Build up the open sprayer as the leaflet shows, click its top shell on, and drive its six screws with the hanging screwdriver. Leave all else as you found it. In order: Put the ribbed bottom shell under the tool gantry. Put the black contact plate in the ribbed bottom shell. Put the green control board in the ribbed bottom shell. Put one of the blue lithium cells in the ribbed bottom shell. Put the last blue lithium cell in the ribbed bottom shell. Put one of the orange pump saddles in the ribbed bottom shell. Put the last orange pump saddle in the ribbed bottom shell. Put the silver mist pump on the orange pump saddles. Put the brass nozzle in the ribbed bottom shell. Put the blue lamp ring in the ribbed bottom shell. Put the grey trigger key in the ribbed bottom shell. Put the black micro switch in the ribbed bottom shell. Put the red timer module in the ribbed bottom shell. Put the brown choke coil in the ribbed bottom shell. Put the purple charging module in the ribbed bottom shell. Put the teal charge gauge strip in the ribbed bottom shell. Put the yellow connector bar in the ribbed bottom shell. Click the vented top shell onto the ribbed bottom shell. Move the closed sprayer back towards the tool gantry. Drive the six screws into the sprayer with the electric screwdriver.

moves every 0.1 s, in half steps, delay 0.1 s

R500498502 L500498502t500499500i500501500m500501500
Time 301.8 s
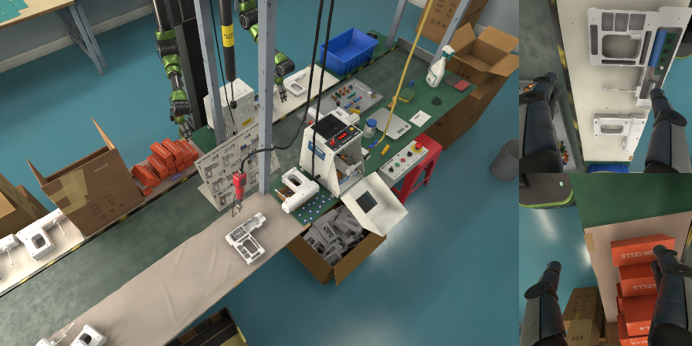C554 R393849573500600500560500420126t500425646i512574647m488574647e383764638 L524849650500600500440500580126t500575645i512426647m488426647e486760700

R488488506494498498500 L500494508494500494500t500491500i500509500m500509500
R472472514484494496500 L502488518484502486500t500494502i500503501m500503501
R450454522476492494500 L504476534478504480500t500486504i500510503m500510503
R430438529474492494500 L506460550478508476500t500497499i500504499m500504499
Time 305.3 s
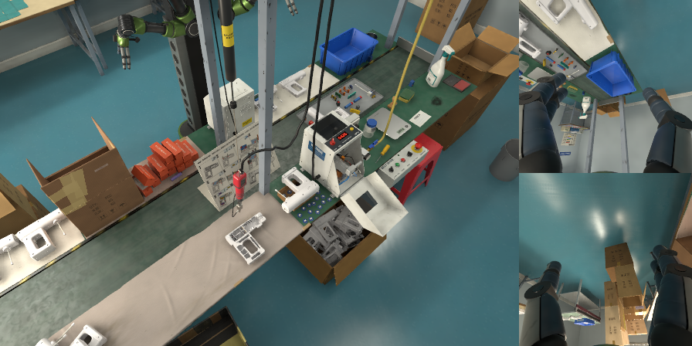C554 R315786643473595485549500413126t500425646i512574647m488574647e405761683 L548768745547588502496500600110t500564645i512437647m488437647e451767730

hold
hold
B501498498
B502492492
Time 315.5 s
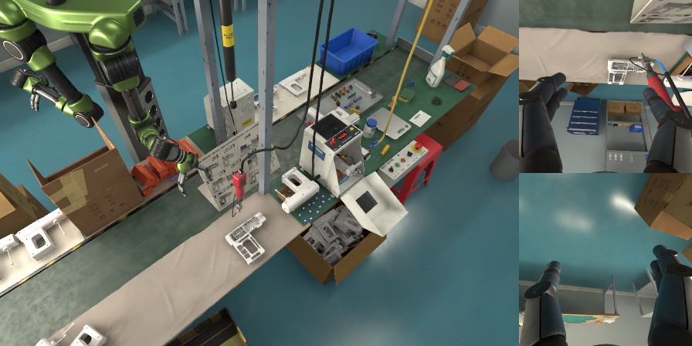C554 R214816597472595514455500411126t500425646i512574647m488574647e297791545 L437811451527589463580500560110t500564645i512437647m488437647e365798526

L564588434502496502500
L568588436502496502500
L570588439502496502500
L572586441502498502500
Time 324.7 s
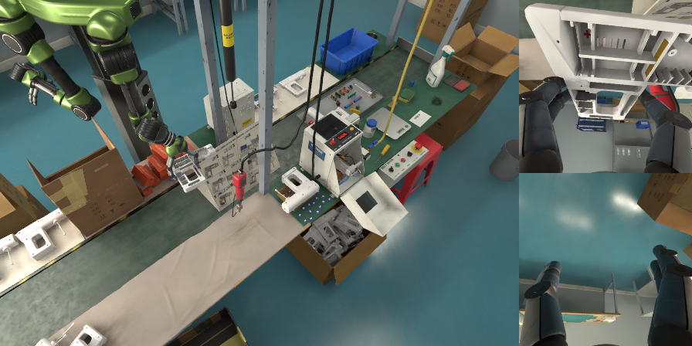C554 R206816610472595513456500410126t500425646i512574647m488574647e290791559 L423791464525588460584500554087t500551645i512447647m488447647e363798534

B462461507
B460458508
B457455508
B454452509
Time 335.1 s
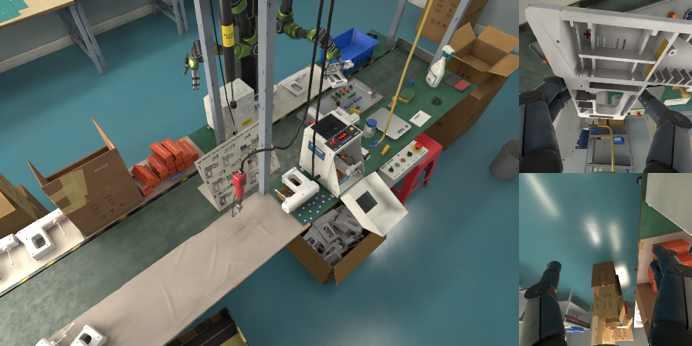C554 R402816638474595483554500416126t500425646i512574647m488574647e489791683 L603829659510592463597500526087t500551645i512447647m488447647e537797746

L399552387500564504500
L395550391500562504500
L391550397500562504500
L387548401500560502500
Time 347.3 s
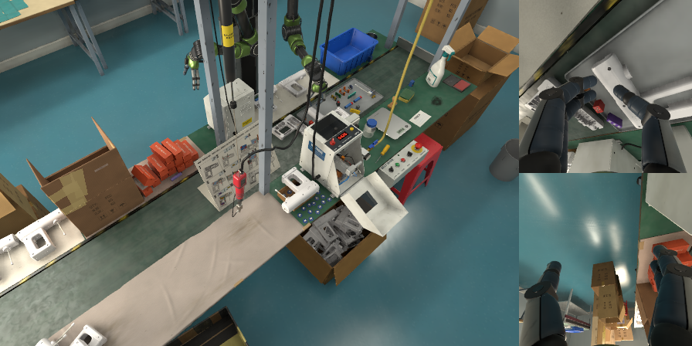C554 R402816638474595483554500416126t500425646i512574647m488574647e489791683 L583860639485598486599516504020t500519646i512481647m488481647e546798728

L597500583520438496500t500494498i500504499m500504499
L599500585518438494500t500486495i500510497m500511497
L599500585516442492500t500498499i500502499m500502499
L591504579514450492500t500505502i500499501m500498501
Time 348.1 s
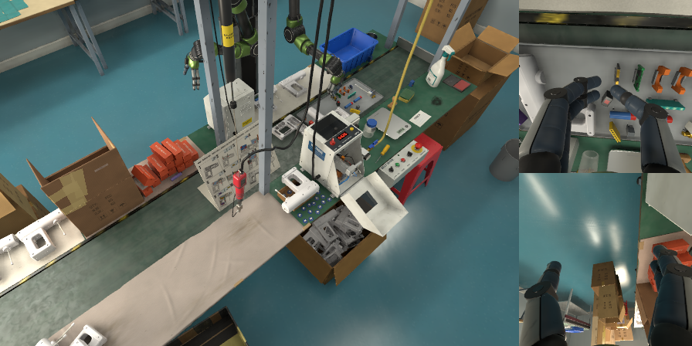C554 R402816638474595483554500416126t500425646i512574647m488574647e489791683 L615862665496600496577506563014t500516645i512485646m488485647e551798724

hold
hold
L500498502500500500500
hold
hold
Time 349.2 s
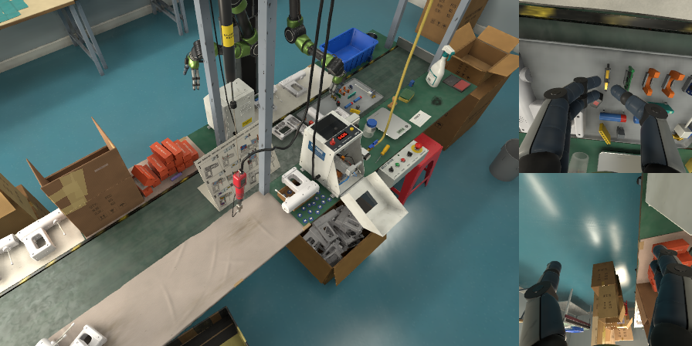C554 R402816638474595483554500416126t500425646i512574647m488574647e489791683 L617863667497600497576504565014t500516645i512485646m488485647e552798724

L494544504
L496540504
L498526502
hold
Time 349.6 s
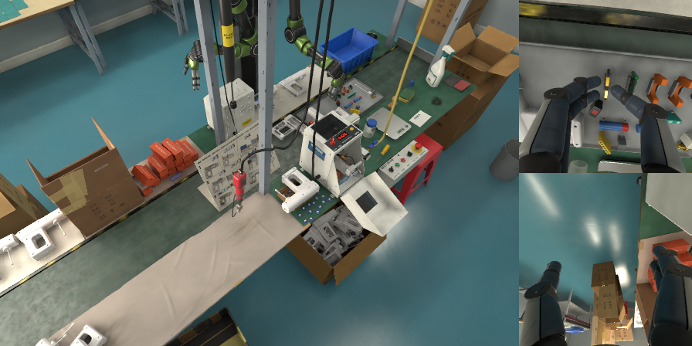C554 R402816638474595483554500416126t500425646i512574647m488574647e489791683 L616869667496600497576505565014t500516645i512485646m488485647e552798724

hold
hold
Lt500496500i500504500m500504500
Lt500495500i500505500m500505500
Lt500495500i500505500m500505500
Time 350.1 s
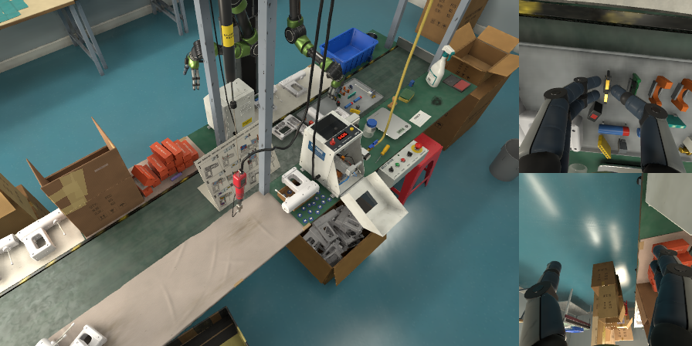C554 R402816638474595483554500416126t500425646i512574647m488574647e489791683 L616871667497600497576505565013t500516645i512486647m488486647e552797724

Lt500495500i500505500m500505500
Lt500495500i500505500m500505500
Lt500495500i500505500m500506500
Lt500497499i500502499m500503499
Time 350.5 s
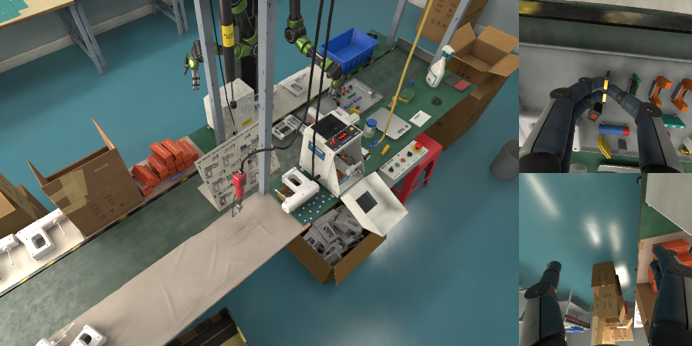C554 R402816638474595483554500416126t500425646i512574647m488574647e489791683 L616871667497600497576505565002t500510646i512491647m488491647e552797724

Lt500493496i500505497m500506497
Lt500488493i500509495m500509495
Lt500488493i500510495m500509495
Lt500488494m500510495
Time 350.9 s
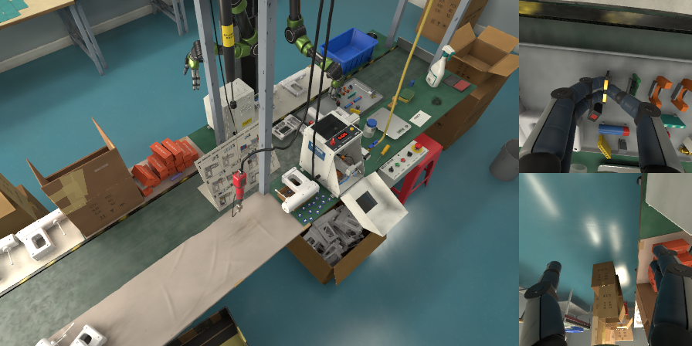C554 R402816638474595483554500416126t500425646i512574647m488574647e489791683 L616871667496600497576505565000t500509645i512492646m488492647e552797724

Li500510496
Lm500510496
hold
hold
L500472500
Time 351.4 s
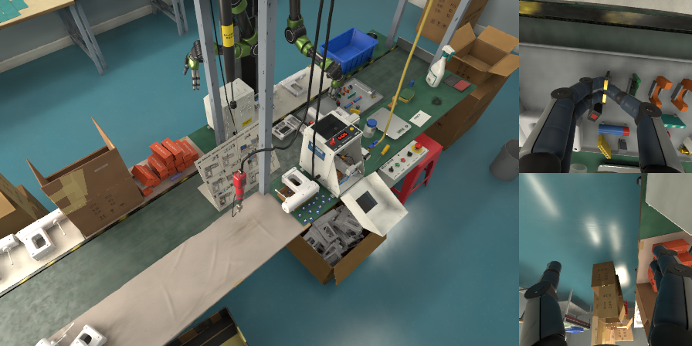C554 R402816638474595483554500416126t500425646i512574647m488574647e489791683 L616871667496600497576505565000t500508644i512492646m488492646e552797724

L494446498500504498500
L472426482500518498500
L442428464500534498500
L414448443500550500500
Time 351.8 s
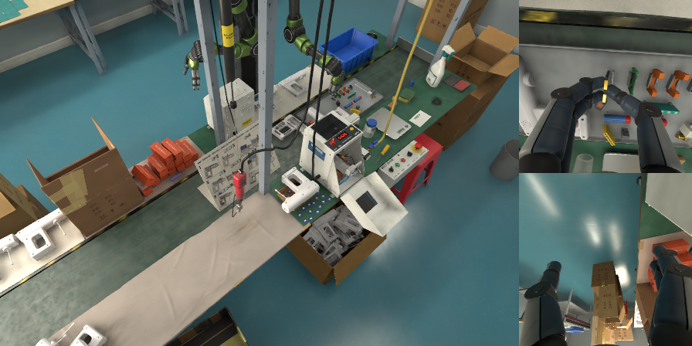C554 R402816638474595483554500416126t500425646i512574647m488574647e489791683 L614862665497600497580504560000t500508644i512492646m488493646e551798725

L398472433500558500500
L392492431500564500500
L396500431500566500500
L400502433500566500500
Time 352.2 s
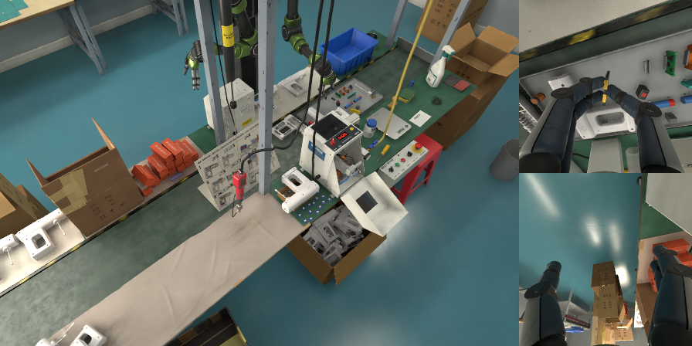C554 R402816638474595483554500416126t500425646i512574647m488574647e489791683 L596857654497600499596503529000t500508644i512492646m488493646e547798728

L402504435500566500500
L404504437500566502500
L404504437500566502500
L404504435500566502500
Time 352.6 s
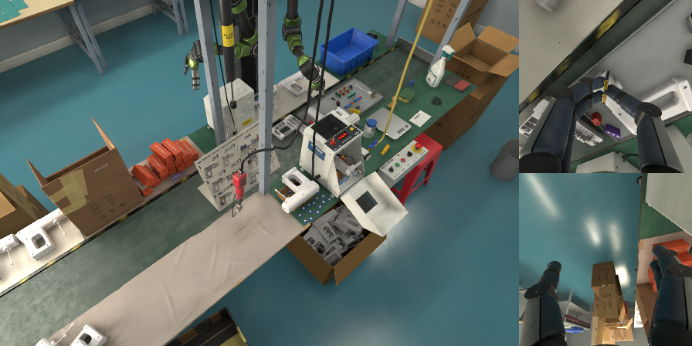C554 R402816638474595483554500416126t500425646i512574647m488574647e489791683 L577857641498600501599503484000t500508644i512492646m488493646e546798728

L402504433500566502500
L398504431498566502500
L397504429498562502500
L400506435500554502500
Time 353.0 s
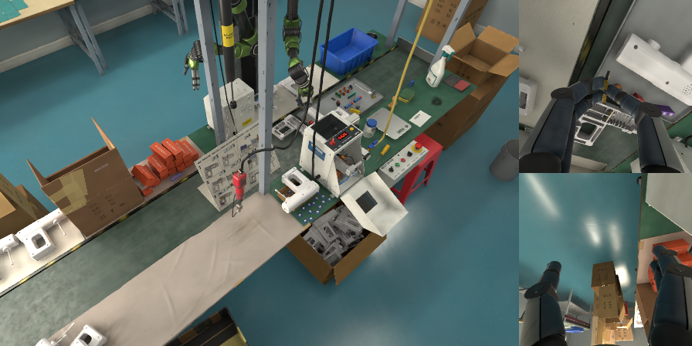C554 R402816638474595483554500416126t500425646i512574647m488574647e489791683 L562858631498600502587503451000t500508644i512492646m488493646e545798725

L412510441500546504500
L432516456500534504500
L450518468498524502500
L470512482
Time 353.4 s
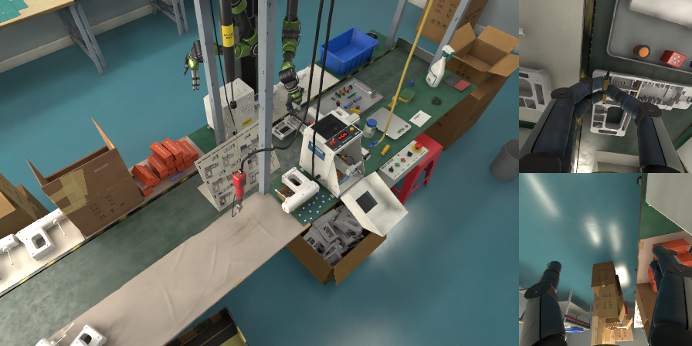C554 R401816638474595483554500416126t500425646i512574647m488574647e489791683 L547860621498600504571504430000t500508644i512492646m488493646e544797718

hold
hold
L500500502500500502500
hold
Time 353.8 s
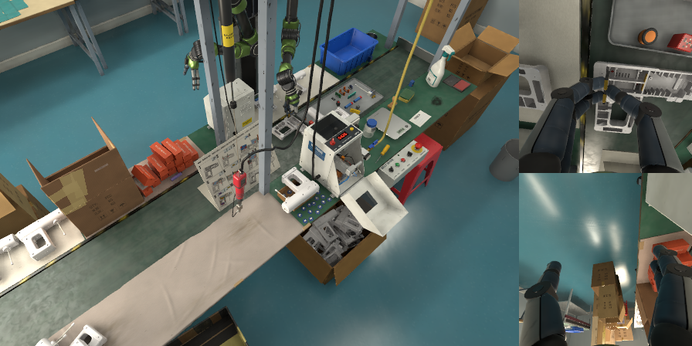C554 R402816638474595483554500416126t500425646i512574647m488574647e489791683 L544862620498600503569504428000t500508644i512492646m488493646e543797716

hold
L500498502
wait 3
L502502500506500506500
L502508500510500510500
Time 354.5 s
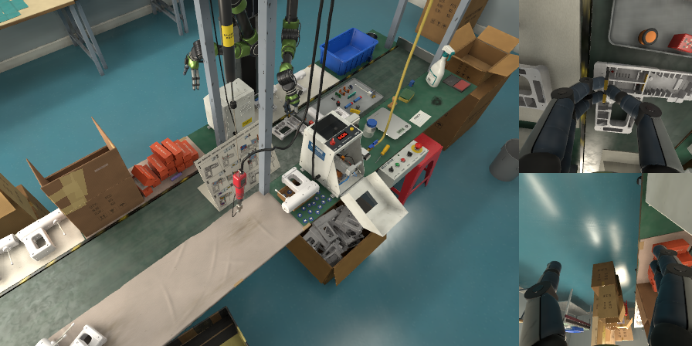C554 R401816638474595483554500416126t500425646i512574647m488574647e489791683 L544862620497600503569505428000t500508644i512492646m488493646e543797716

L502512500510500512500
L502516500508500508500
L502518502
L500518502
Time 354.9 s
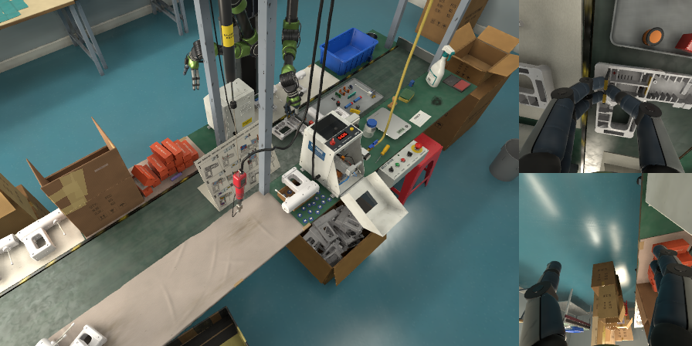C554 R402816638474595483554500416126t500425646i512574647m488574647e489791683 L545864619491599509568512428000t500508644i512492646m488493646e544796713

L498518502t500489496
L498516502
L500510500
hold
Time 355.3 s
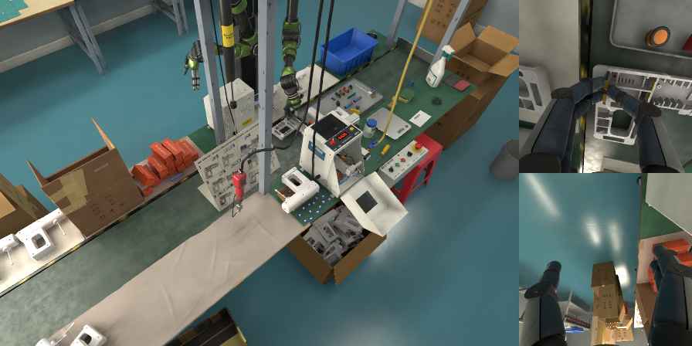C554 R402816638474595483554500416126t500425646i512574647m488574647e489791683 L545867620491599510568513428000t500509645i512493646m488493646e544796712

hold
hold
Lt500491497i500508497m500508497
Lt500497499i500503499m500503499
Lt500501500i500499500m500499500
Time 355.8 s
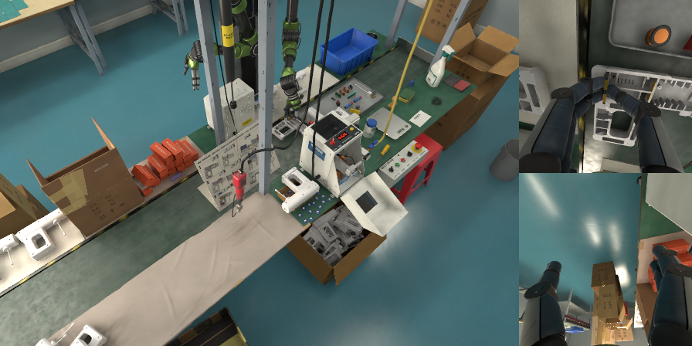C554 R402816638474595483554500416126t500425646i512574647m488574647e489791683 L545868619491599510568513428000t500509645i512492646m488492647e544796712

Lt500502500i500498500m500498500
Lt500503500i500497500m500497500
Lt500504500i500496500m500496500
Lt500505500i500496500m500495500
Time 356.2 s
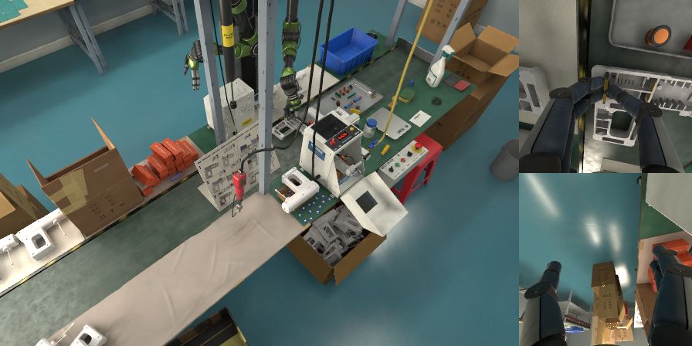C554 R402816638474595483554500416126t500425646i512574647m488574647e489791683 L545868619491599510568513428004t500511646i512490647m488490647e544796712

hold
Lt500503500i500498500
Lt500502500
Lt500502500
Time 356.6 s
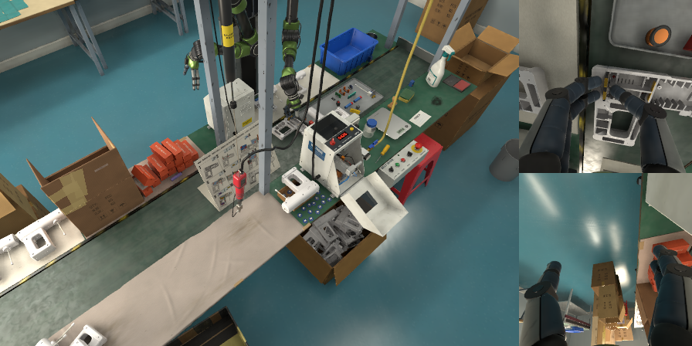C554 R401816638474595483554500416126t500425646i512574647m488574647e489791683 L545868619491599510568513428013t500516645i512486647m488485647e544796712

L500492502
L500486502
L500476502t500499500
L498474502
L498480502
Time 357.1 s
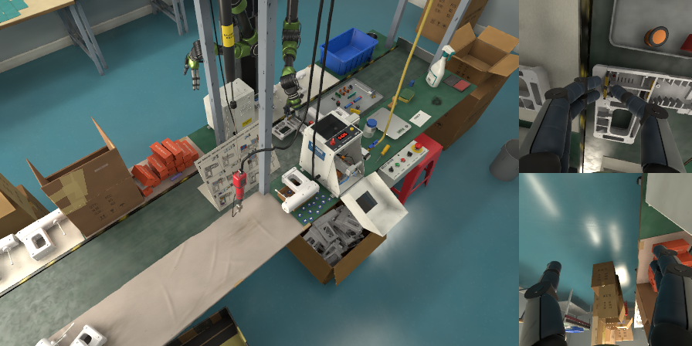C554 R402816638474595483554500416126t500425646i512574647m488574647e489791683 L545866619491599510568513428014t500517645i512486647m488485647e544796712

hold
L500496502
hold
hold
hold
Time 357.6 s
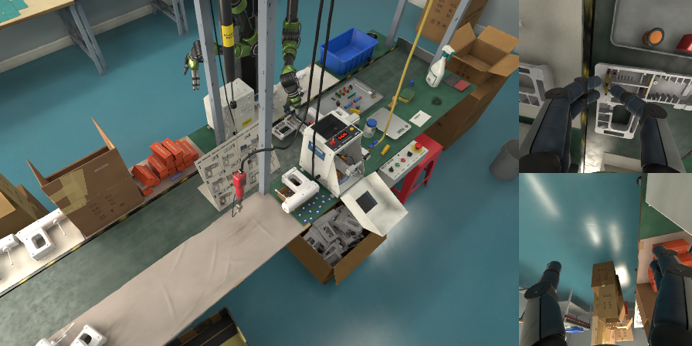C554 R402816638474595483554500416126t500425646i512574647m488574647e489791683 L545863619491599510568513428013t500516645i512486647m488485647e544796712

L514484512500494500500t500501500i500499500
L532470524500484498500
L562472544500470496500
L588484563500458494500
L603494573500448494500
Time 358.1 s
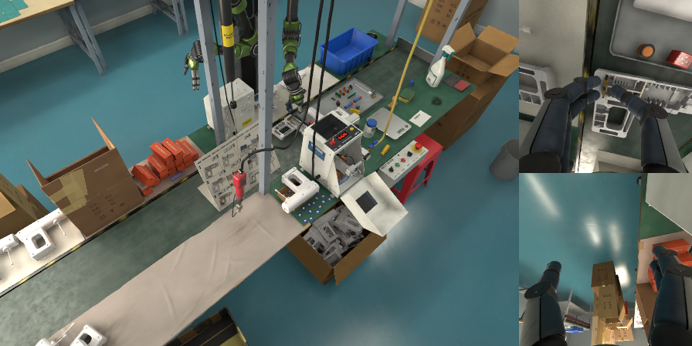C554 R401816638474595483554500416126t500425646i512574647m488574647e489791683 L550860623491599509574513434014t500517645i512485647m488485647e545797716

L609498577500442494500
L607500577500438492500
L605500575502436492500
L601498573502436492500
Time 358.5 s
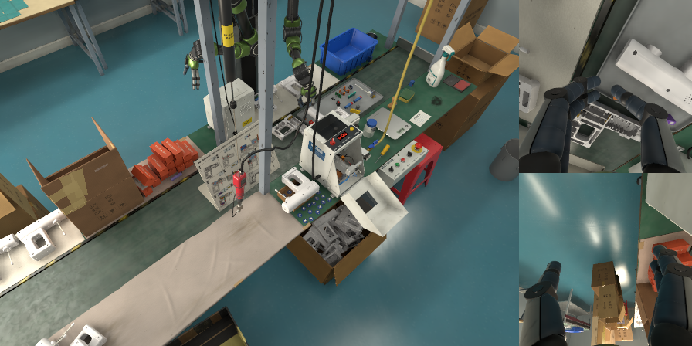C554 R402816638474595483554500416126t500425646i512574647m488574647e489791683 L569859635491599505592510462015t500517645i512485647m488485647e546798724

L599498571500436494500
L599498571500436494500
L599500571500436494500
L601500573500436494500
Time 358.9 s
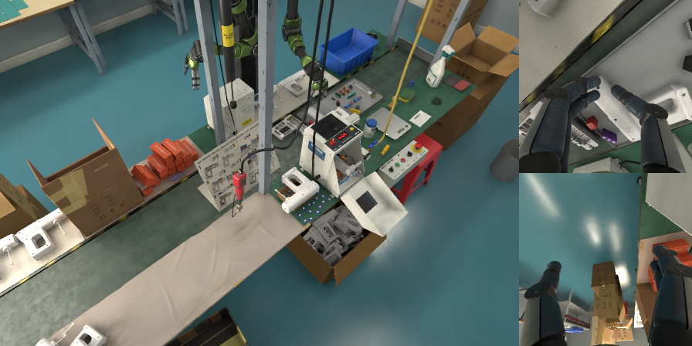C554 R402816638474595483554500416126t500425646i512574647m488574647e489791683 L587859647493600502600507500015t500517645i512485647m488485647e547798728

L603500573500436494500
L605500575500436496500
L605500573500440496500
L598502567498450496500
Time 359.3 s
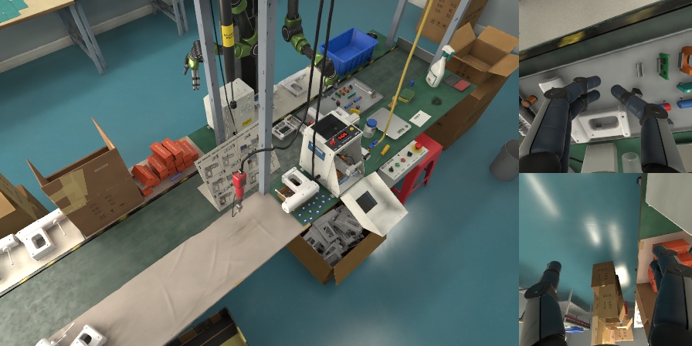C554 R402816638474595483554500416126t500425646i512574647m488574647e489791683 L605859660495600499592505538015t500517645i512485647m488485647e548798727

L586508559500460498500
L566514546500470498500
L548516534500480498500
L526512522500488498500
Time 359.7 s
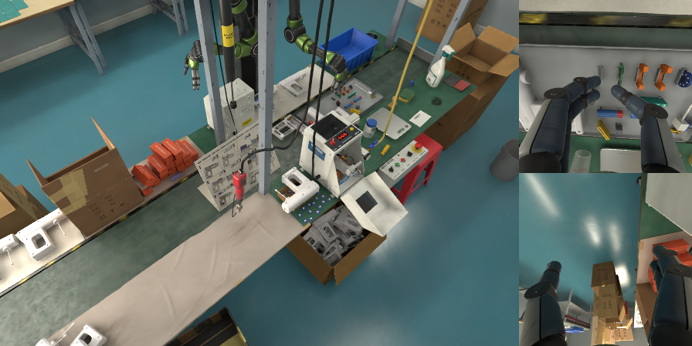C554 R402816638474595483554500416126t500425646i512574647m488574647e489791683 L621860670496600497579505561015t500517645i512485647m488485647e552798725

L512504510
hold
hold
hold
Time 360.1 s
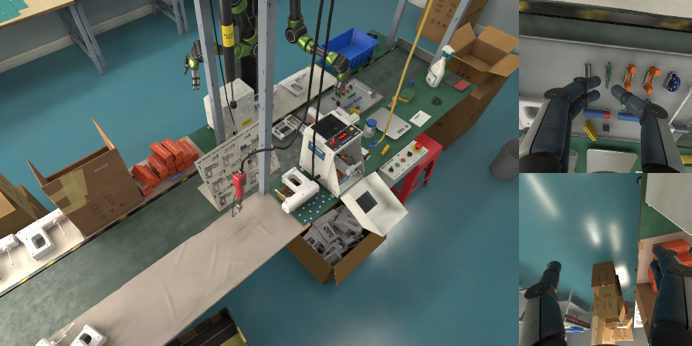C554 R402816638474595483554500416126t500425646i512574647m488574647e489791683 L625862672497600497575504566015t500517645i512485647m488485647e553797724

hold
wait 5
L498518502
L498536502
L498546502
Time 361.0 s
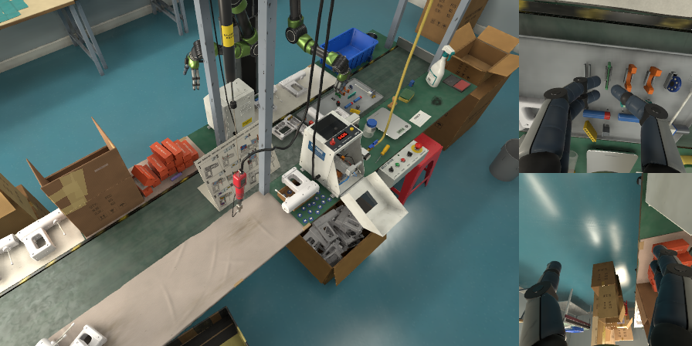C554 R402816638474595483554500416126t500425646i512574647m488574647e489791683 L624864672497600497575504565015t500517645i512485647m488485647e553797724

L500542500
L500528500
hold
L498502502
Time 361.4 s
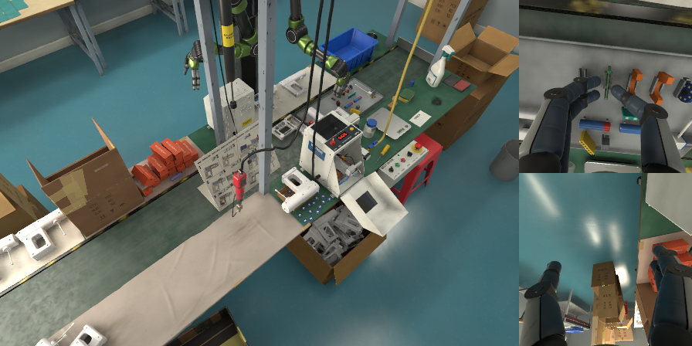C554 R402816638474595483554500416126t500425646i512574647m488574647e489791683 L625871672497600497575504565015t500517645i512485647m488485647e554797723

hold
hold
Lt500495500i500506500m500506500
hold
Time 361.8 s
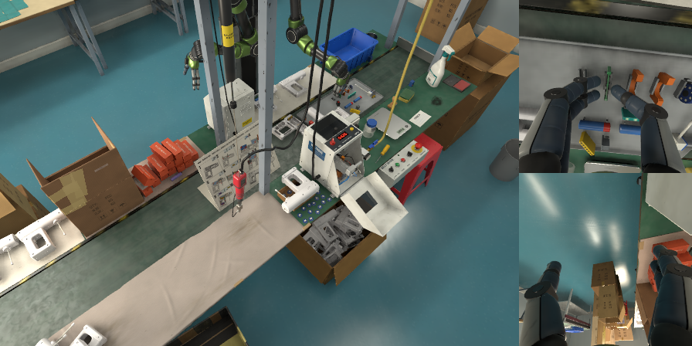C554 R402816638474595483554500416126t500425646i512574647m488574647e489791683 L624871672497600497575504565013t500516645i512486647m488486647e554797723

Lt500495500i500506500m500506500
Lt500495500i500506499m500506499
Lt500495500i500506500m500506500
Lt500498499i500502499m500503499
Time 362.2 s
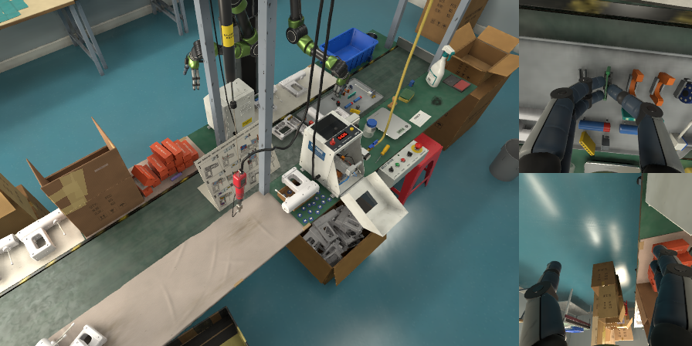C554 R402816638474595483554500416126t500425646i512574647m488574647e489791683 L625871672497600497575504565002t500511646i512492647m488492647e554797723

Lt500493496i500505497m500506497
Lt500488494i500509495m500509495
Lt500487494
Li500510496m500510495
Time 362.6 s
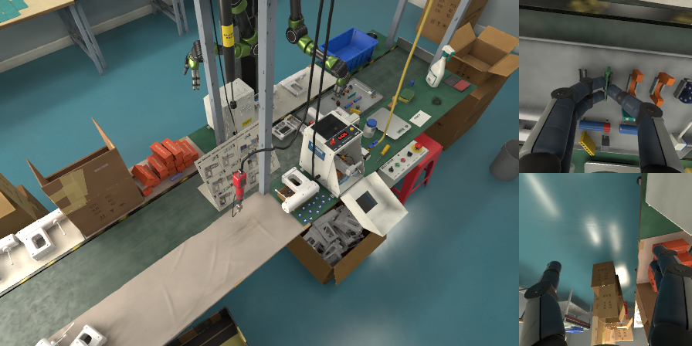C554 R402816638474595483554500416126t500425646i512574647m488574647e489791683 L624871672497600497575504565000t500510645i512493646m488493647e554797723

Lm500510496
hold
hold
L498472502
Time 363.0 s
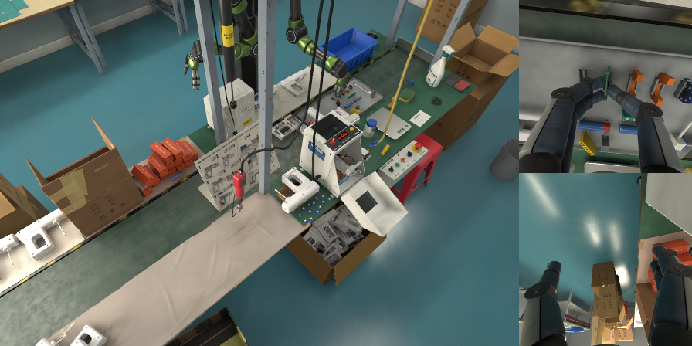C554 R402816638474595483554500416126t500425646i512574647m488574647e489791683 L624871672497600497575504565000t500510645i512493646m488493647e554797723

L498446496500498500500
L490426470500486500500
L482426440500472500500
L473446406502458500500
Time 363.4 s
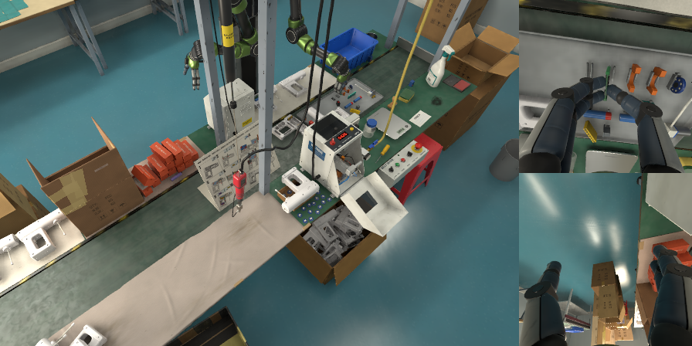C554 R402816638474595483554500416126t500425646i512574647m488574647e489791683 L623860668497600497571504571000t500510645i512493646m488493647e555797721

L467470384502448500500
L463490372502442500500
L461498372500438500500
L453500378490440498500
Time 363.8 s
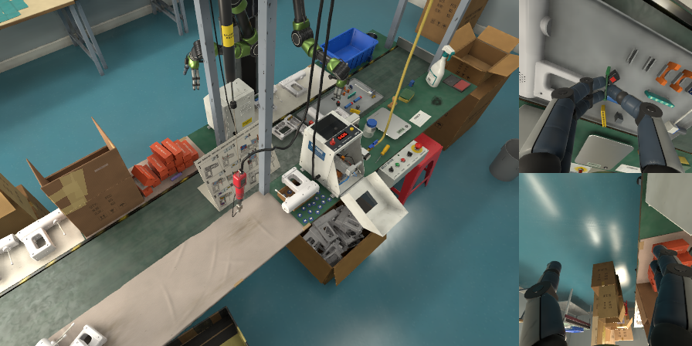C554 R402816638474595483554500416126t500425646i512574647m488574647e489791683 L618857649499600497548503588000t500510645i512493646m488493647e561794710

L445500386480444494500
L437500398472444494500
L429500409470444496500
L423500423470442500500
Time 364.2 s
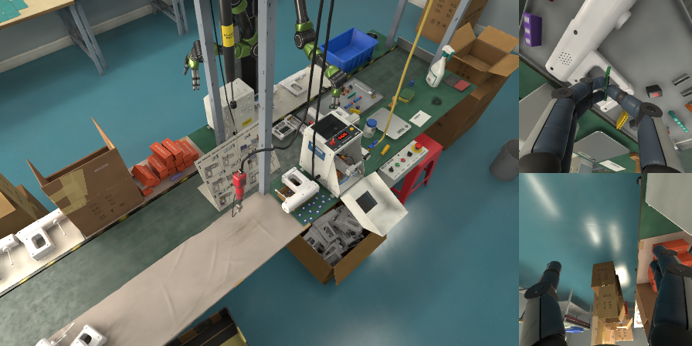C554 R402816638474595483554500416126t500425646i512574647m488574647e489791683 L608857629505599486515513598000t500510645i512493646m488493647e564789697

L418502433474442504500
L412502445478440510500
L408502453484440512500
L400502461492438516500
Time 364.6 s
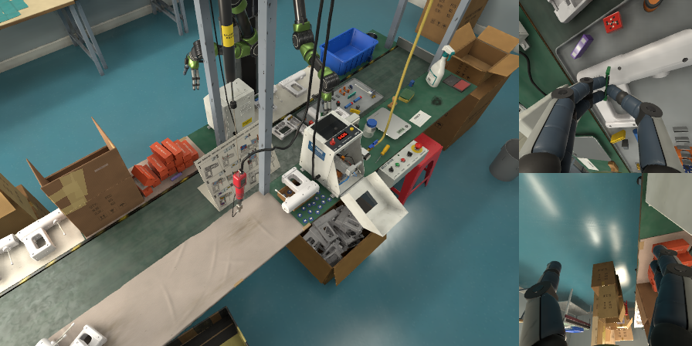C554 R402816638474595483554500416126t500425646i512574647m488574647e489791683 L593858617510596475479527594000t500510645i512493646m488493647e560789694

L394502463498440518500
L390504465510444520500
L392506465518452520500
L410506467528466518500
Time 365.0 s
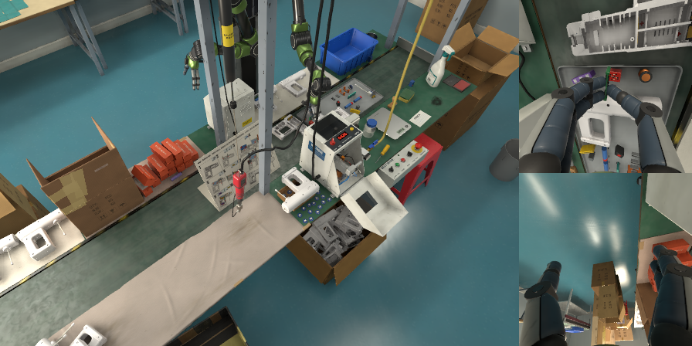C554 R402816638474595483554500416126t500425646i512574647m488574647e489791683 L575858611509598480445522581000t500510645i512493646m488493647e557788691

L430508471530478514500
L448510476522486510500
L460514482510488504500
L474510490502492502500
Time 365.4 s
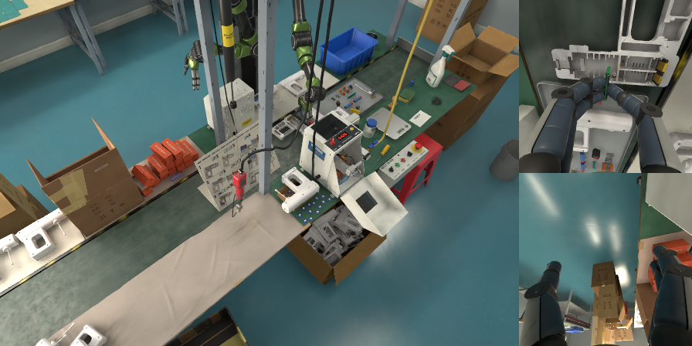C554 R402816637474595483554500416126t500425646i512574647m488574647e489791683 L562861606504600497433504574000t500510645i512493646m488493647e556778675

L488504496
hold
hold
hold
hold
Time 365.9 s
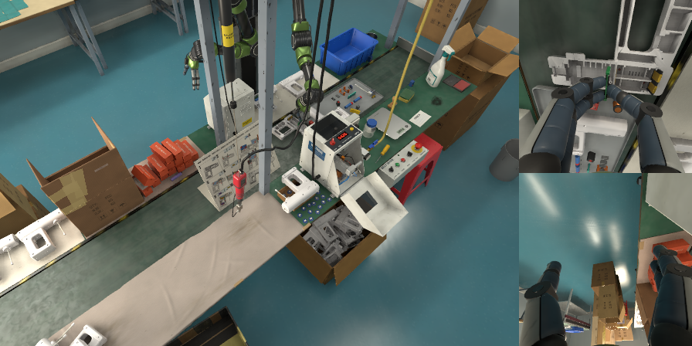C554 R401816638474595483554500416126t500425646i512574647m488574647e489791683 L560861605503600497431504573000t500510645i512493646m488493647e556778674

hold
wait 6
L500506504496500494500
L500510504494500488500
L500516506494502488500
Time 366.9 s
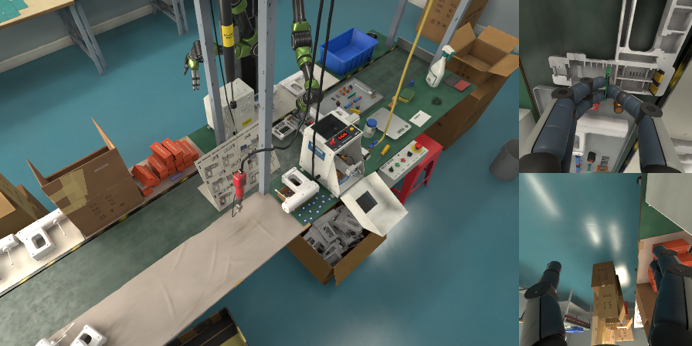C554 R402816638474595483554500416126t500425646i512574647m488574647e489791683 L560862605505600496431506573000t500510645i512493646m488493647e556778675

L500514504
L502518504
L500518502
L500518502
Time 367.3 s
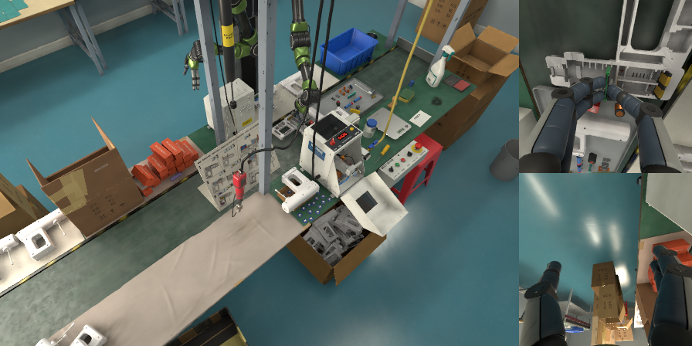C554 R401816638474595483554500416126t500425646i512574647m488574647e489791683 L560865605509599494432511573000t500510645i512493646m488493647e554779677

L500514502
L500510502
hold
hold
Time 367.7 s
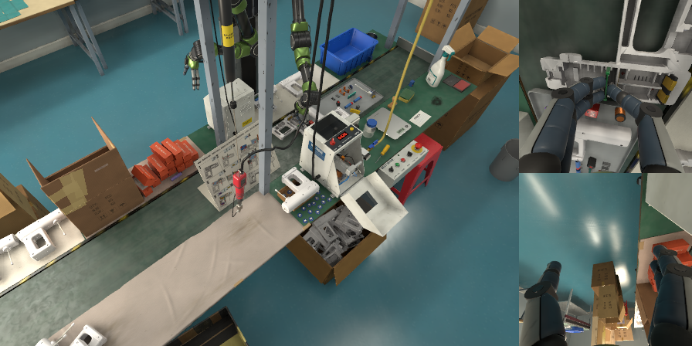C554 R402816638474595483554500416126t500425646i512574647m488574647e489791683 L560868605509599494432511573000t500510645i512493646m488493647e554778675

hold
Lt500491496i500507497m500508496
Lt500497499i500502499m500503499
Lt500501500i500499500m500499500
Lt500502500i500498500m500498500
Lt500503500i500497500m500497500
